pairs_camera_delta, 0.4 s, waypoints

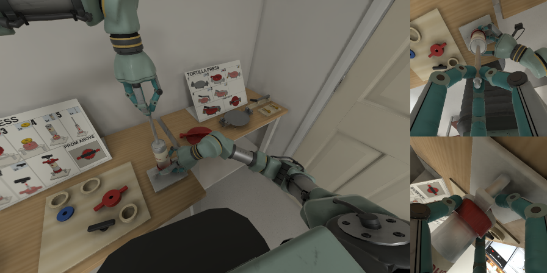R -155 124 626, -79 41 46, 25 90 -37, 61, tips 0 -35 146, 31 18 147, -37 25 148. L -166 -80 427, 0 72 69, 74 -46 49, 6, tips 0 10 146, 10 -6 146, -10 -6 146. Base. Camera 576, 0 -72 -69

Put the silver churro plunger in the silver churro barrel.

R: position x=+2 y=+2 z=+1 rotation rx=+0.1 ry=+0.2 rz=-0.1 grip=-15 thumb thumb_x=+0 thumb_y=+18 thumb_z=-6 index index_x=-1 index_y=+1 index_z=+0 middle middle_x=+18 middle_y=-14 middle_z=-4 | L: position x=-1 y=+42 z=+41 rotation rx=-0.1 ry=+0.3 rz=-0.4 grip=-6 thumb thumb_x=+0 thumb_y=-12 thumb_z=-6 index index_x=-14 index_y=+9 index_z=-9 middle middle_x=+13 middle_y=+7 middle_z=-7 | base forward=+0 left=+0 turn_left=+0.0
